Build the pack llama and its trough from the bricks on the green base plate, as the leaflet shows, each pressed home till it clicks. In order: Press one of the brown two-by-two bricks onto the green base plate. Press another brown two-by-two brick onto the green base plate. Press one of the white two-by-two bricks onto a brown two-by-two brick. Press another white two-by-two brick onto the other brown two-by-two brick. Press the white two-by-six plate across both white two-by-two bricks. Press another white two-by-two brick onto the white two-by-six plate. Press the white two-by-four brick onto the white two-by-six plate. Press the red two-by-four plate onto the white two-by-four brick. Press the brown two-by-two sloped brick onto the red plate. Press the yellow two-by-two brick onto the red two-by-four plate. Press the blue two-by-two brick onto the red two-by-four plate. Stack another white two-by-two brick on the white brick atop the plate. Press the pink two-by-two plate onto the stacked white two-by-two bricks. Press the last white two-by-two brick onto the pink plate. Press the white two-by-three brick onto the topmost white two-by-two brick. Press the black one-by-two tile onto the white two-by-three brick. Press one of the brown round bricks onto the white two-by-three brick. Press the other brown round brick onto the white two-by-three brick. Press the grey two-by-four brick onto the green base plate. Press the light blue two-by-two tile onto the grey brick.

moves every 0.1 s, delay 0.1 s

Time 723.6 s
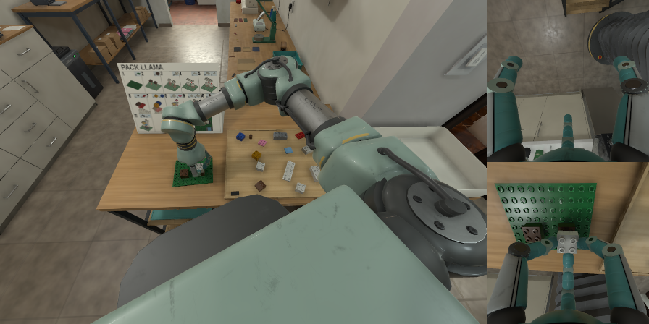C556 R456634331500600500592500460023t500475646i519512646m491506641e522556348 L369567240500600500589500545142t500582647i571459647m429459647e373517171 E473556

hold
Rt500515494i488482491
hold
Ri487481490m503497498
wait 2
Ri488481490
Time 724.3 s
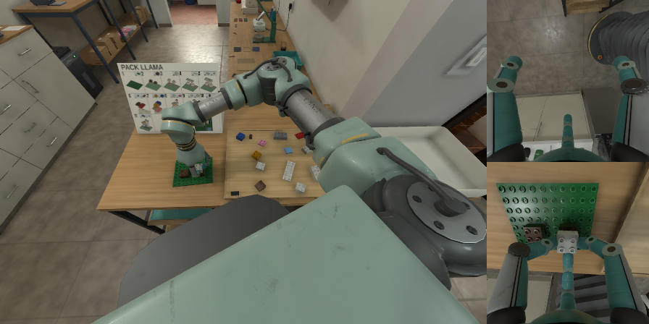C556 R455634331500600500592500460023t500475646i519512646m491505641e521556347 L369567240500600500589500545142t500582647i571459647m429459647e373517171 E473556

hold
Rm502498499
hold
hold
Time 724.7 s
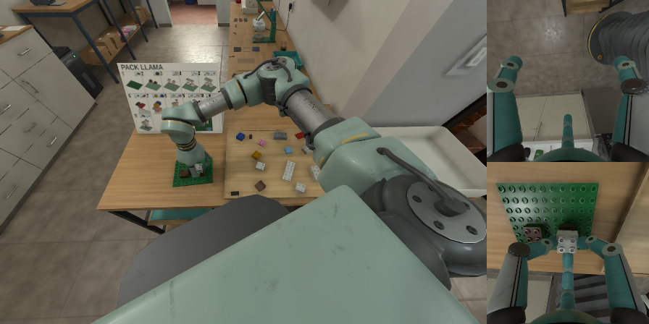C556 R455634331500600500592500460023t500475646i520511646m491505641e521556347 L369567240500600500589500545142t500582647i571459647m429459647e373517171 E473556

R502500500503499501500i488483491m501499499
R502501500507497501500
R502503499508497502500
R501504499508497502500
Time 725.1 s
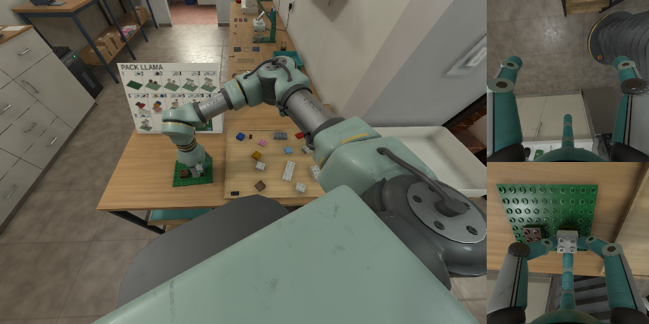C556 R456635331499600505592502462023t500475646i520511646m491505641e521556347 L369567240500600500589500545142t500582647i571459647m429459647e373517171 E473556

R501504499
R502504500
R502503500
R502502500
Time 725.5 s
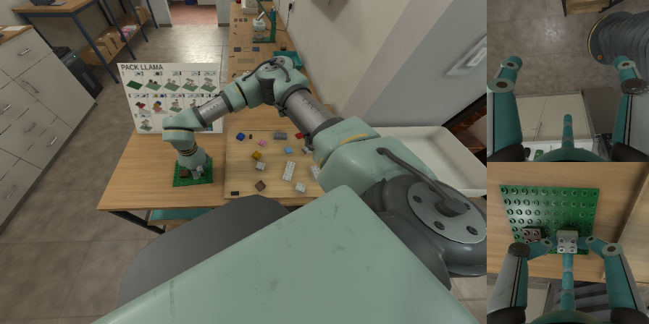C556 R455636331498600509593505464023t500475646i520511646m491505641e521556347 L369567241500600500589500545142t500582647i571459647m429459647e373517171 E473556

hold
R501501499
R501501499
Ri487483491m500498500
hold
